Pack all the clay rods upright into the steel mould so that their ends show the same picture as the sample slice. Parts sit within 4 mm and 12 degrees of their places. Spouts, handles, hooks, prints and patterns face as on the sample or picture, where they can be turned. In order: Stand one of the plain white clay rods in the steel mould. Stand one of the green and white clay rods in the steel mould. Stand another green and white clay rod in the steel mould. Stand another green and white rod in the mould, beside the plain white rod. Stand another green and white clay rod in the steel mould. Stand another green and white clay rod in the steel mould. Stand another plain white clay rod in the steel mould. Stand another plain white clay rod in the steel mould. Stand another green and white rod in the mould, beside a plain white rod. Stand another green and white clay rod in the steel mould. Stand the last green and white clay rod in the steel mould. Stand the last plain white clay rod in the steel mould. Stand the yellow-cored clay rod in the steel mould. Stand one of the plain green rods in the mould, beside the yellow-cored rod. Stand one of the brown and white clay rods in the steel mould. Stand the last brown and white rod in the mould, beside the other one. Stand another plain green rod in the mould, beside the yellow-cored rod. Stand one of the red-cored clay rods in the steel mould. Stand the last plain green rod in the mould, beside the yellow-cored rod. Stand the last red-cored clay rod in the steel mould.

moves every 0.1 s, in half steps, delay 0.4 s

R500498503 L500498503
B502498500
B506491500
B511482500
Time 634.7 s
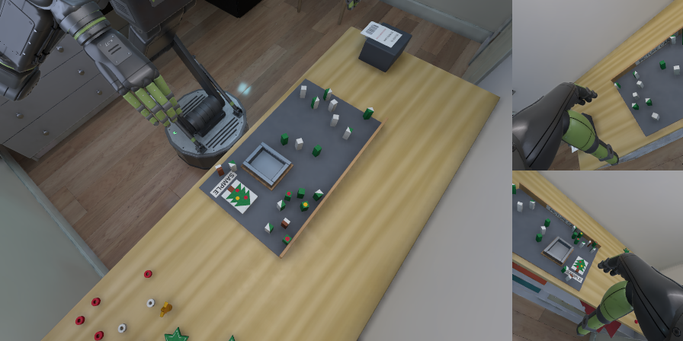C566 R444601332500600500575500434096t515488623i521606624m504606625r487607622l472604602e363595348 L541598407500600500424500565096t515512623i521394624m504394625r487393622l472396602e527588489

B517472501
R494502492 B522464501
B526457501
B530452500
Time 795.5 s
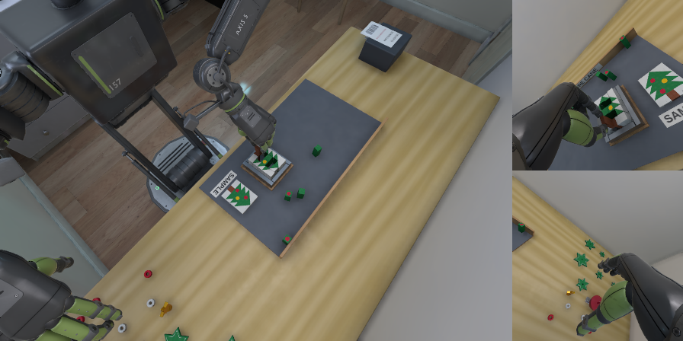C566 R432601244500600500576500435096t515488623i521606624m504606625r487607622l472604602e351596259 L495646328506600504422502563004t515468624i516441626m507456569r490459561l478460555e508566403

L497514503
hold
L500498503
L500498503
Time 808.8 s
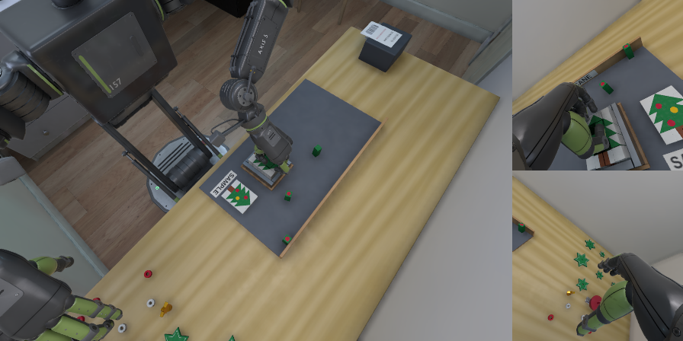C566 R432601244500600500576500435096t515488623i521606624m504606625r487607622l472604602e350595259 L505653313499600497417501556011t517472606i517434608m506457572r490459563l478460557e508571396

L529508454503482497500r500500501l501500501e482532447
L517510475501484498500e491534465
L508508491501488498500e496526480
L503504500l500501501
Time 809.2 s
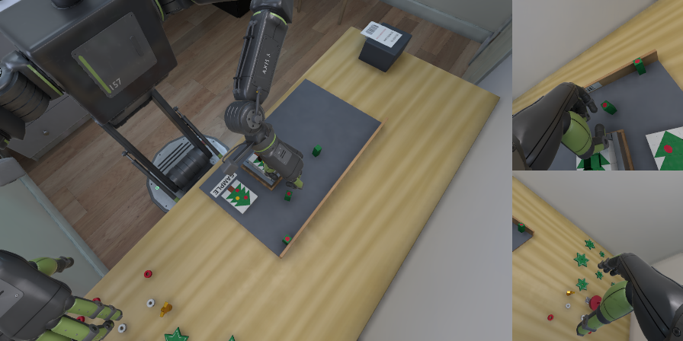C566 R432602244500600500576500435096t515488623i521606624m504606625r487607622l472604602e350595259 L512653302500600499410500544011t517472606i517434608m506457574r490460565l478460558e503575383

L500500503498498499500
hold
L500498503
hold
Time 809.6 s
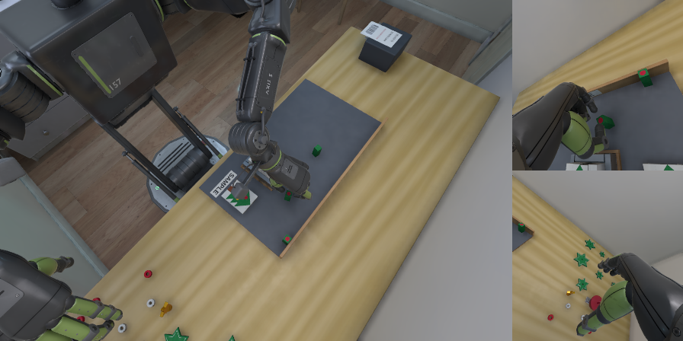C566 R432601244500600500576500435096t515488623i521606624m504606625r487607622l472604602e350595259 L514655298501600501407500536011t517472606i517434608m506457574r490459566l479460559e502580379

L502502501502502501500
L500506500e504520498
L500508500500502500500e507528501
L500506503e506520502
L500502503
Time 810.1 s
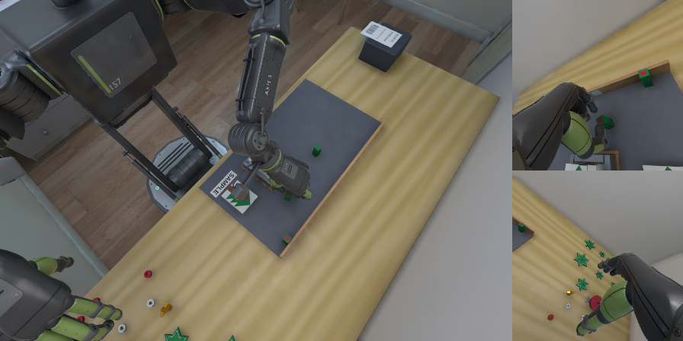C566 R432602244500600500576500435096t515488623i521606624m504606625r487607622l472604602e350595259 L514656298501600501407500536011t517472606i517434608m506457574r490459566l479461560e502580379

hold
hold
L497500503t500495500i500505500
L497502503
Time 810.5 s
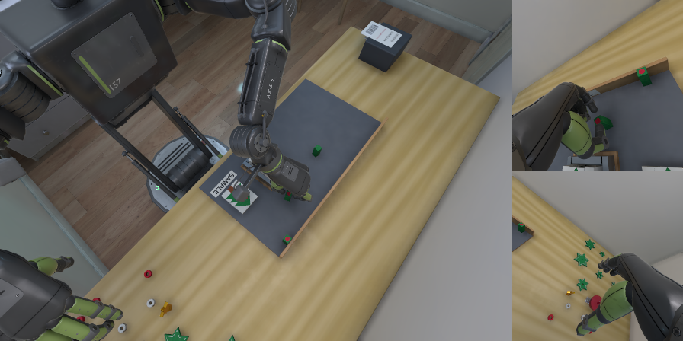C566 R432602244500600501576500435096t515488623i521606624m504606625r487607622l472604602e350595259 L514657297501600501407500537011t517472606i517434608m506457574r490459566l479461560e503584379

L499502504i500505500
Li500505500
Lt500499500i500505500
Lt500502499i500501499
Lt501499498i501502498m500500499r500500499l500500499
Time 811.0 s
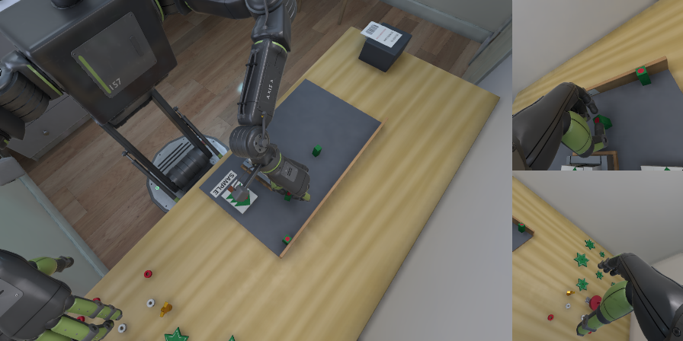C566 R432602244500600500576500435096t515488623i521606624m504606625r487607622l472604602e350595259 L514658297501600501407500537004t517467606i518439608m506457574r490459566l479461560e503584379

Lt501497498i501503498m500500497r500500497l501500497
L499494502
L499492502t500496499i501505498m500500497r500500497l501499497
L500486503502502501500i501506497m500500497r500500497l501499497
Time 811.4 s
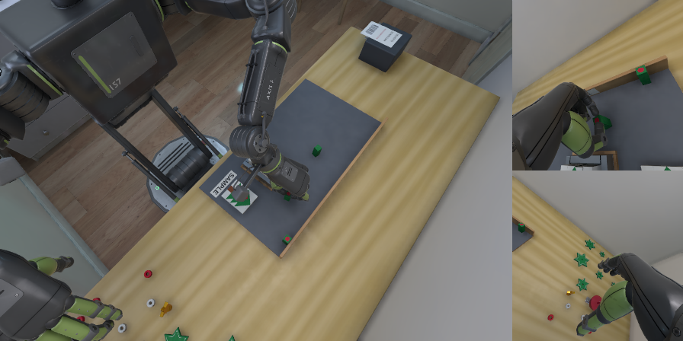C566 R432602244500600500576500435096t515488623i521606624m504606625r487607622l472604602e350595259 L514658298501600501407500537004t517468606i518441607m506457574r490459566l479461560e504584379

L500478503505506504500t500496498m500500497
L498464509510510506500m500500497r500500497l500500498
L494452516518516507500
L488448532519518509500m500500497r500499497l500500498
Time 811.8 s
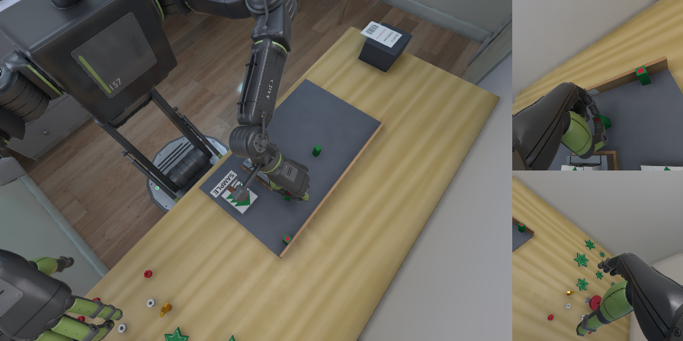C566 R432602244500600500576500435096t515488623i521606624m504606625r487607622l472604602e350595259 L514657297501600501407500537003t518468607i519441608m506457570r490460562l479461556e503584379

L482450548520518507500
L474460560520518507500m500500497l500499498
L473472564520518507500i500505498m500499498r499499498e506472532
L474488560520516507500e505480525
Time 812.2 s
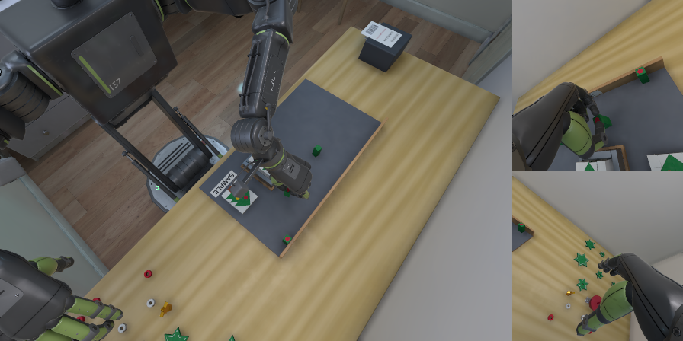C566 R432602244500600501576500435096t515488623i521606624m504606625r487607622l472604602e350595259 L513649300496599511411492545003t518468607i519441608m506457567r490460559l479460554e504579382

L478502550520516504500e504492514
L487510531516514503500m500499499r500499499l500499499e502500501
L494510516511510502500
hold
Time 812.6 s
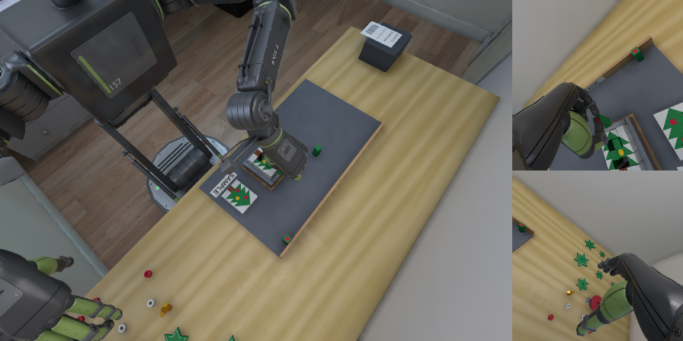C566 R432602244500600500576500435096t515488623i521606624m504606625r487607622l472604602e351596259 L508642313494596526419480554004t518468607i518441608m506456564r490458556l479459551e506573389

hold
hold
L500508500505502504500
L498516499508506507500
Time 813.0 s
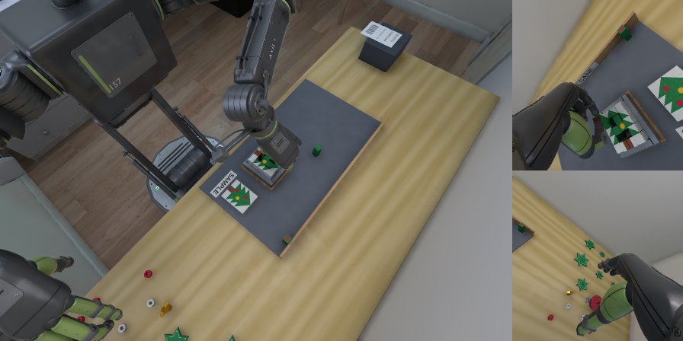C566 R432602244500600501576500435096t515488623i521606624m504606625r487607622l472604602e350595259 L505644319495593537424473559004t518468607i518441608m506455563r490457556l478458551e506573389

L500512497506504505500
L500502497
L498500496
L498500496497500500500
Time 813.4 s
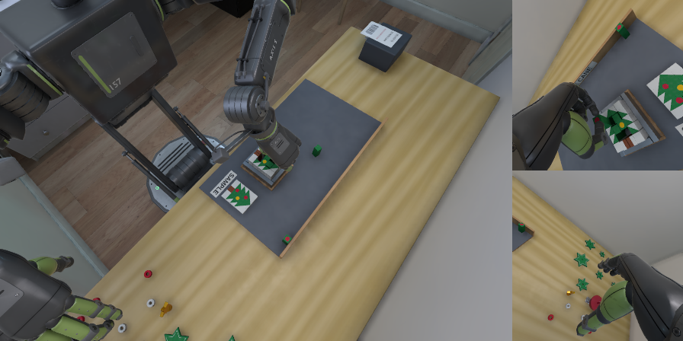C566 R432602244500600500576500435096t515488623i521606624m504606625r487607622l472604602e350595259 L505646318493591540426469559004t518468607i518441608m506455563r490457555l478458550e506575388

L499500504484500500500
L500500516470500498500
L500502521463500497500
L499506520463500497500
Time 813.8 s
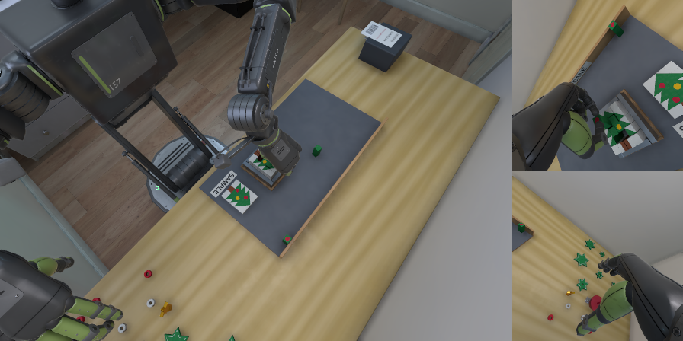C566 R432602244500600500576500435096t515488623i521606624m504606625r487607622l472604602e350595259 L505647317493591541426467559004t518468607i518441608m506455563r490457555l478458550e505576386

L499514520463500497500
L497522519466500497500
L497528513479500500500t499495497i501506497
L498526506e503514503
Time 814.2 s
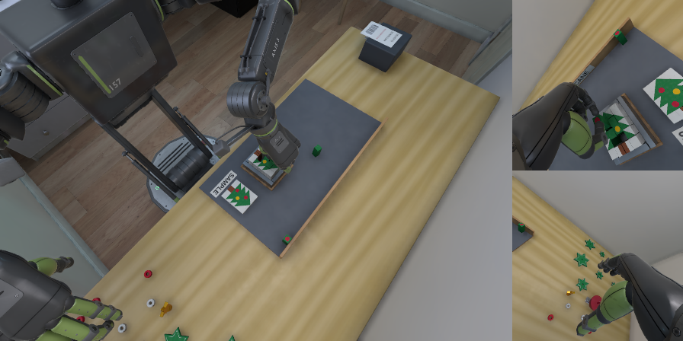C566 R432601244500600500576500435096t515488623i521606624m504606625r487607622l472604602e350595259 L505648319495598517426485566004t518468607i518441608m506455563r490457555l478458550e511577399

L499516502
hold
L500498503
hold
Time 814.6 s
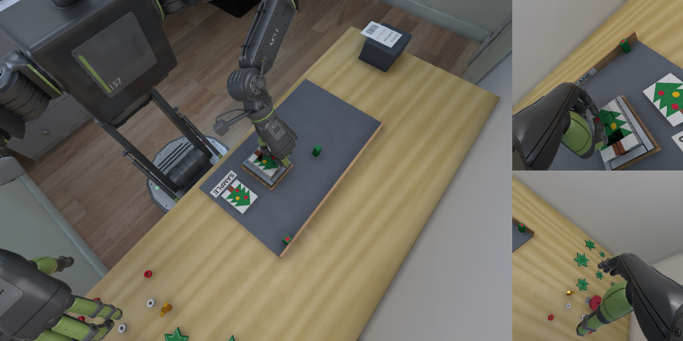C566 R432601244500600500576500435096t515488623i521606624m504606625r487607622l472604602e350595259 L505653321496600501426496567004t518467607i518441608m506455563r490457555l478458550e514581407

hold
hold
L500500503t500498499i501503499
L500502503t499500500i500501500
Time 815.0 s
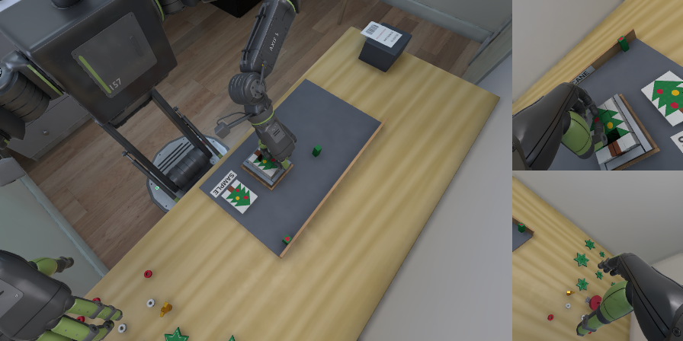C566 R432602244500600501576500435096t515488623i521606624m504606625r487607622l472604602e350595259 L504654321496600501426496567004t517467607i518441608m506455563r490457555l478458550e514581407

L500502503t500502500i500498500
Lt500505501i499495500
L499496502t500505500i499493499m500500501r500500501l500500501
L499494502t500502500i499496500m500501505r500501503l500501503
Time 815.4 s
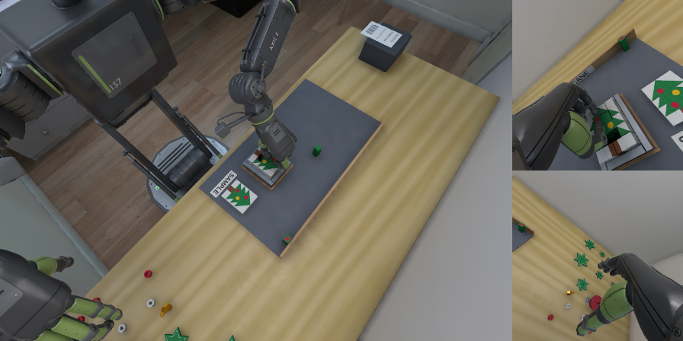C566 R432602244500600500576500435096t515488623i521606624m504606625r487607622l472604602e350595259 L505655321495600501426496567004t517467607i518441609m506455563r490457555l478458550e514582407

L500488503498502499500m500501506r500503505l501503504
L506482505500506497500m500500506r500502506l500501504
L522482511500508497500i500500499m500500506l500501502
L545486518498508499500m500501505l500500502
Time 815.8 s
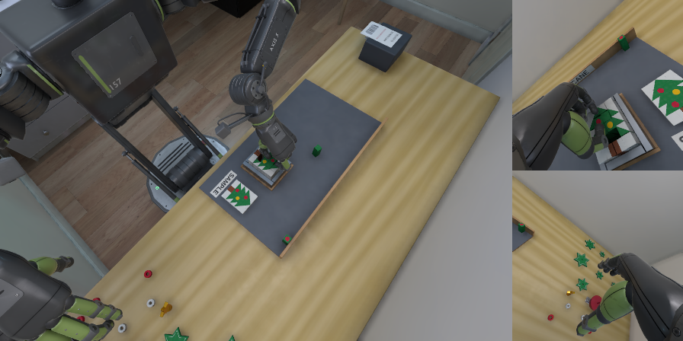C566 R432602244500600500576500435096t515488623i521606624m504606625r487607622l472604602e350595259 L505655321495600501426496567012t517472607i517435608m506455563r490458556l478458551e514581407

L568492525498508499500r500500502
L584498531500510497500m500500502r500500502l501500502e505506549
L589506535500510497500r500500502e503506545
L586510532498508499500r500500502l501500502
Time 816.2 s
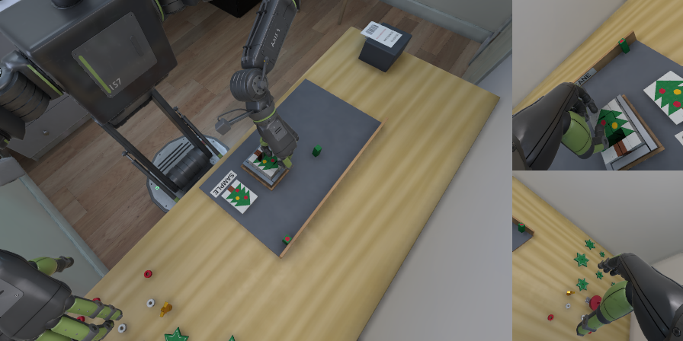C566 R431602244500600501576500435096t515488623i521606624m504606625r487607622l472604602e350595259 L508652322497600501429497570011t517472607i517435608m506456572r490460562l478460555e514581411

L571510528498508499500l500500502
L554512523498508496500r500500501
L532510515498508496500
L516508509500508497500
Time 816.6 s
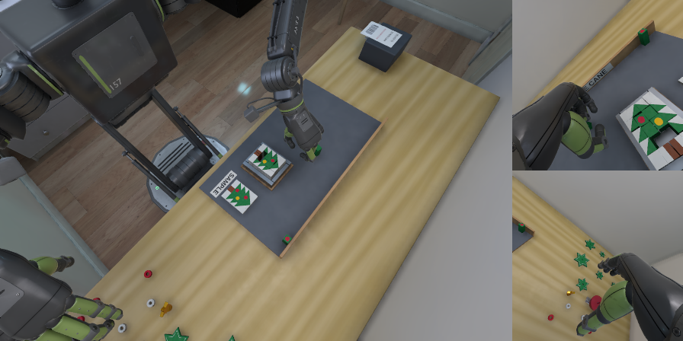C566 R432601244500600500576500435096t515488623i521606624m504606625r487607622l472604602e350595259 L526652328499600501434498575011t517472607i517435608m506457574r490460565l479461558e515583421

hold
hold
hold
hold
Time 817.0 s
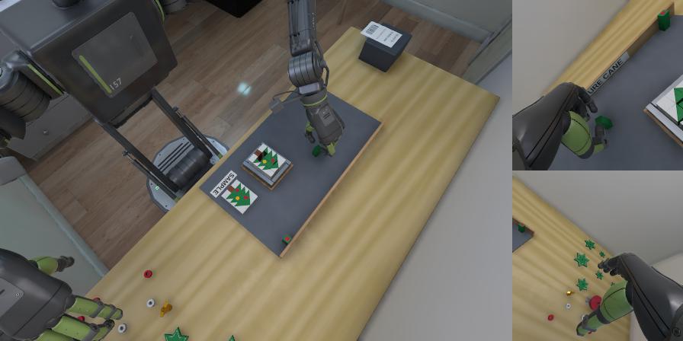C566 R432601244500600500576500435096t515488623i521606624m504606625r487607622l472604602e350595259 L537655332501600500439500580011t517472607i517435608m506457574r490460566l478461559e515585425

hold
L497498500
hold
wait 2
L500504500500504500500
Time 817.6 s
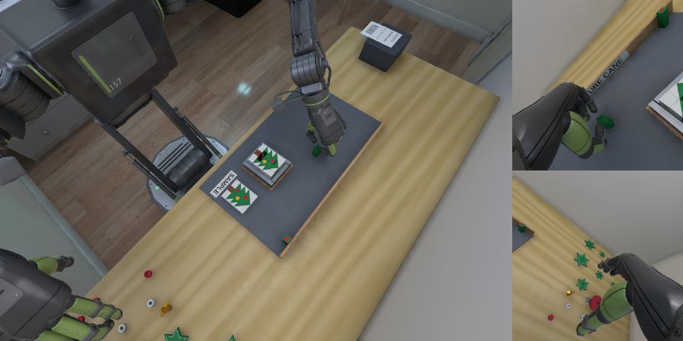C566 R432602244500600500576500435096t515488623i521606624m504606625r487607622l472604602e350595259 L537655332501600500440500580011t517472607i517435608m506457574r490460566l478461559e515585425

L500508500
L502510501499502502500
L502508501
hold
hold
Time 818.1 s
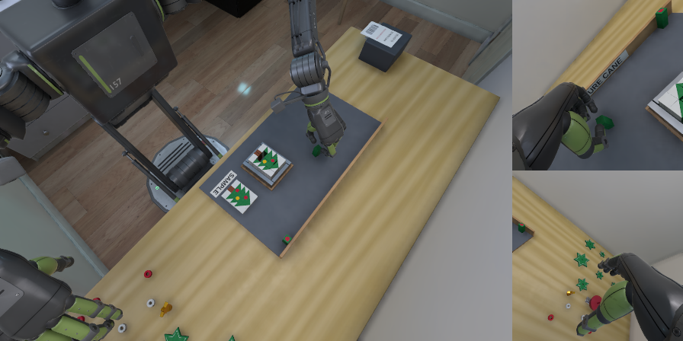C566 R432601244500600500576500435096t515488623i521606624m504606625r487607622l472604602e350595259 L537656331501600500441500581011t517472607i517435608m506457574r490460566l478461559e516586425

hold
L497500503t501495499i501505500
L497502503
Li500505500
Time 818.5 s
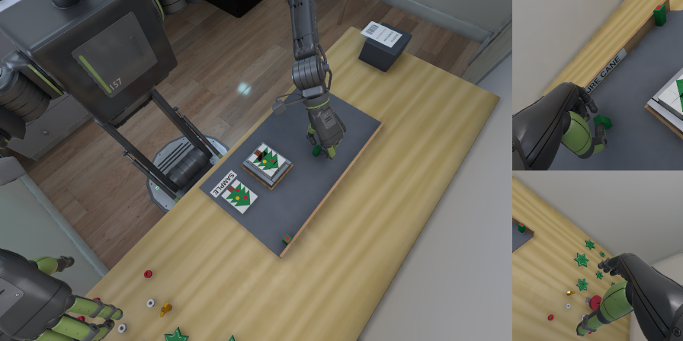C566 R432601244500600500576500435096t515488623i521606624m504606625r487607622l472604602e350595259 L537658331500600500441500581011t517472607i517435608m506457574r490460566l478461559e516587425

Lt500498500i500505500
Li501505500
L499498502t500502499i500501499
Lt500498498i500502498m500500498r500500498l501500498
Lt500497498i500502498m500500497r500500497
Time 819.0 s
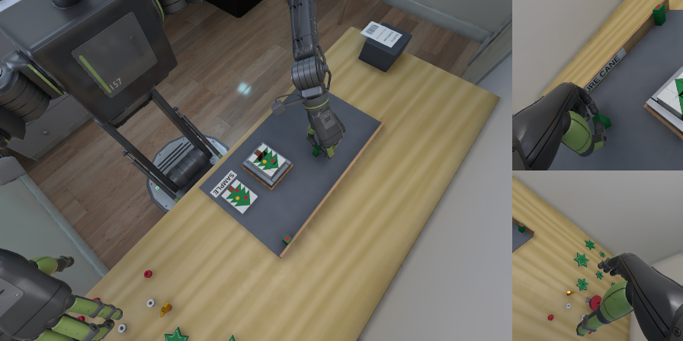C566 R432601244500600500576500435096t515488623i521606624m504606625r487607622l472604602e350595259 L537658331500600500441500581004t518468607i518440608m506456574r490460566l478461559e516587425

L499496502t501495498i501504498m500500497r500500497l501500497
L499492502i501505498m500500497r500500497
L499484502502498501500t500496498m500500497r500500497l500500498
L499478502503496503500m500500497r500500497l500500498
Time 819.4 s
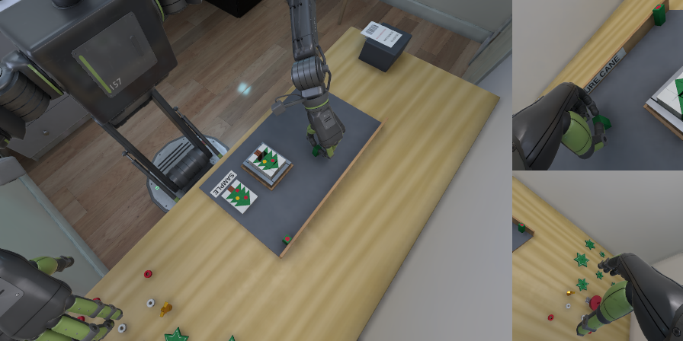C566 R432602244500600500576500435096t515488623i521606624m504606625r487607622l472604602e350595259 L537658331500600500441500581004t518467606i518440608m507456572r490460564l479461557e516587425

L489466498506494505500m500500497r500500497l500499498
L476456495509492508500e495468482
L451452489508490509500m500500497r500499497l500499498e493462475
L427454484508488509500
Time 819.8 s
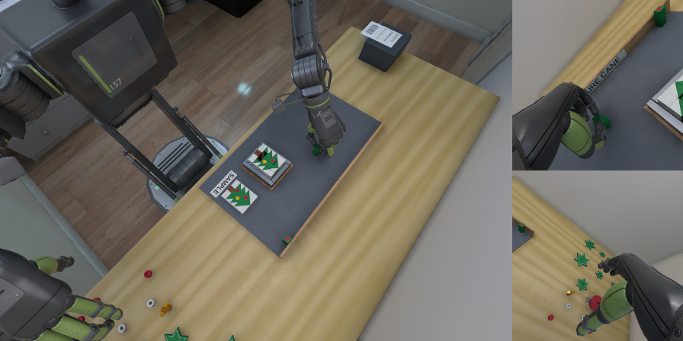C566 R432601244500600500576500435096t515488623i521606624m504606625r487607622l472604602e350595259 L536655331499600502440498580004t518467606i518441608m507456568r490460560l479460555e516586424

L408462481509490511500m500500497l500499498
L404470480509490511500m500499498r499499499
L405480481508490509500
L409490482506490511500e487476451
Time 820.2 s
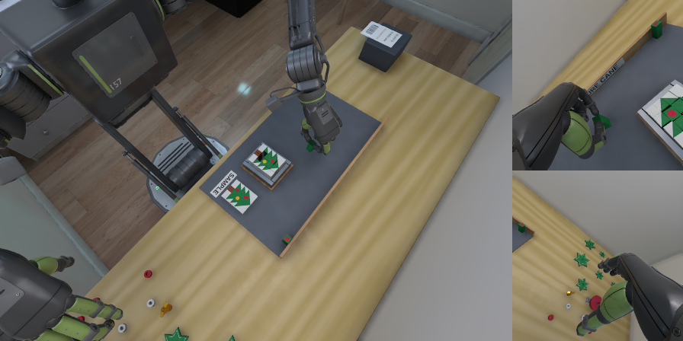C566 R432602244500600500576500435096t515488623i521606624m504606625r487607622l472604602e350596259 L526646329492600506435490575004t518467606i518441608m507456565r490459557l478459552e514579420

L425498485506490511500m500499499r500498499
L445506490506490511500
L467510495506490511500
L484510500505492510500
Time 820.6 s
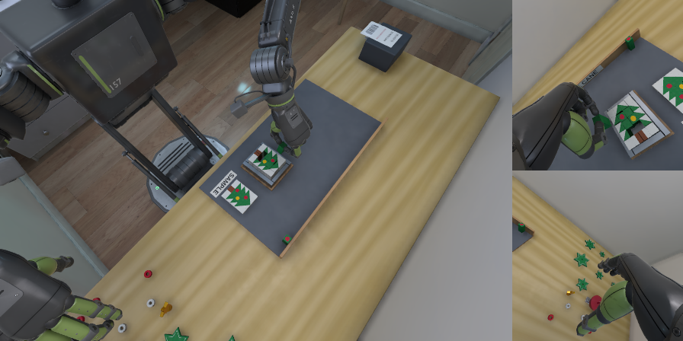C566 R432602244500600500576500435096t515488623i521606624m504606625r487607622l472604602e350596259 L506642325484598511431481569004t518467606i518441608m507455563r490459557l478458551e512573411

L496504502503496505500
hold
hold
hold
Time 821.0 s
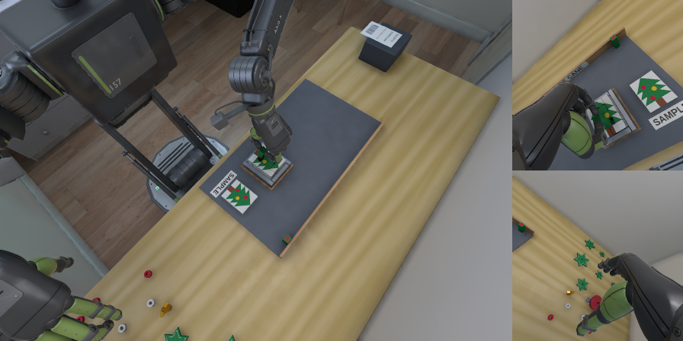C566 R432602244500600500576500435096t515488623i521606624m504606625r487607622l472604602e351596259 L497644323476596515427472563005t518467606i518441608m507454562r490457556l478458551e511573405

hold
hold
L503500503
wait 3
L499504502501498498500
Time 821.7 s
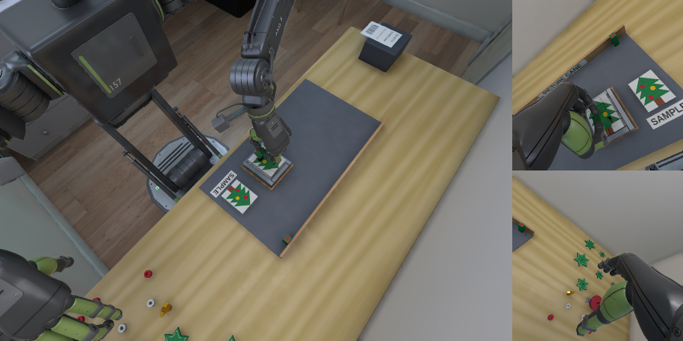C566 R432602244500600500576500435096t515488623i521606624m504606625r487607622l472604602e351596259 L497644323475596515428471563005t518467606i518441608m507454562r490457556l478458551e511573404

L499510502504496498500
L500510500
L503504500
L503500500
L503500500498500499500
